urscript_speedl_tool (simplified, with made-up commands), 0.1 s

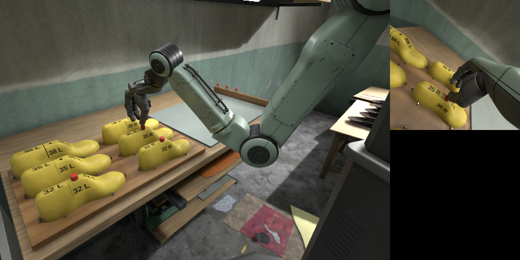R -188 320 654, -7 99 8, -70 -11 71, 21, tips 20 38 147, 31 78 150, 8 79 150, -13 48 79. Base. Camera 444, 1 48 88, 100 -2 0

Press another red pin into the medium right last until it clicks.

speedl(in_tool([0.000, 0.000, 0.000, 0.00, 0.00, 0.00]), a=5)
rq_move(191)
set_thumb([0.000, -0.015, 0.000])
set_index([0.000, 0.000, 0.000])
set_middle([0.000, 0.000, 0.000])
set_ring([0.000, 0.000, 0.000])
set_base([0.000, 0.000, 0.00])
